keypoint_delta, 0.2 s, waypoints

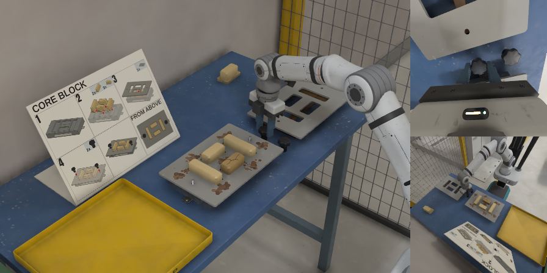R 179 1079 1493, -1 100 0, 62 1 -79, 37. Base. Camera 1124, 0 59 80, 100 1 0

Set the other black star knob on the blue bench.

R500507500522501471477500529
